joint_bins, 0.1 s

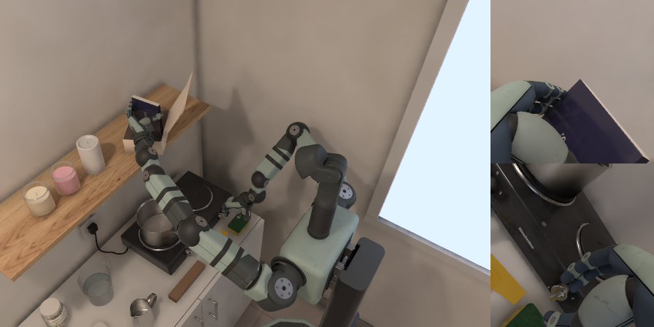R joints 107 35 47 122 40 39 -25, 465 -145 943, 0 0 -100, 99 16 0, 32, tips 13 17 104, 20 62 105, 5 62 105, -9 34 55. L joints 118 11 60 42 -10 -13 42, 738 -15 1476, 19 -97 12, -98 -19 -1, 81, tips 15 21 98, 18 -98 99, 4 -96 102, -10 -97 99. Torso joints 832. Camera -160 812 2466, 36 -59 -73, -84 -55 4

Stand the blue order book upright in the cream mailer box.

128 128 128 128 128 128 128 102 128 128 128 128 128 128 128 128 128 128 128 128 128 128 128 128 128 128 128 255 129 129 128 128 128 128 128 128 128 128 128 128 128
